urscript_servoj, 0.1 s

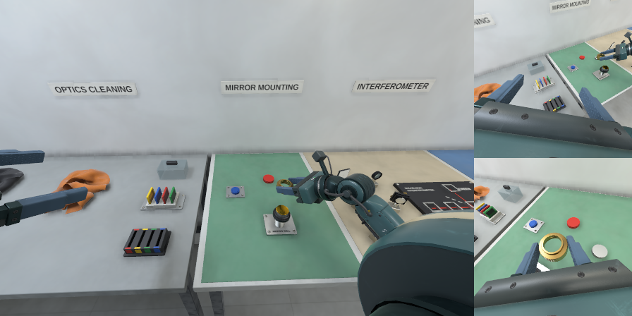R joints -20 38 24 125 -124 56 -12, 437 -366 109, 80 22 -56, 27 -96 0, 54. L joints 41 38 -9 134 -109 86 -5, 435 135 336, 59 -65 -48, -80 -55 -24, 110. Torso joints 436. Base. Camera 109 -37 528, 74 -34 -58, -42 -91 0
servoj([-0.3432, 0.6553, 0.4231, 2.1861, -2.1699, 0.9855, -0.2035]) # right
rq_move(131) # right
servoj([0.7216, 0.6682, -0.1576, 2.3348, -1.9042, 1.4978, -0.0891]) # left
rq_move(0) # left
set_torso([0.436])
set_base([0.000, 0.000, 0.0000])

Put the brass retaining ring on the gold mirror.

servoj([-0.4632, 0.6442, 0.4882, 2.2961, -2.0693, 0.9908, -0.2740]) # right
rq_move(154) # right
